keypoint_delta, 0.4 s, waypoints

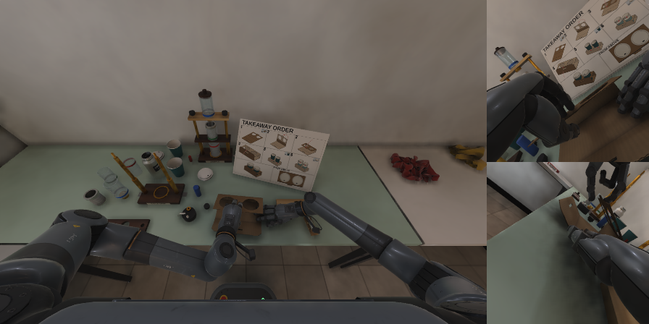R 153 762 298, -24 97 4, -97 -24 7, 29, tips 58 103 74, 33 143 97, 6 154 100, -22 144 98. L -26 638 282, 3 88 48, -12 48 -87, 22, tips 17 -28 124, 25 -68 124, 6 -66 125, -13 -40 64. Base. Head 0 49. Camera 1526, 0 75 66, 100 0 0

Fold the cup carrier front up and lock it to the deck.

R499510501501498497529510495t501500500i499494507m500485515r500497503 L499500504502511470502502502t500510500i501493500m500487499r500500502 B500500500
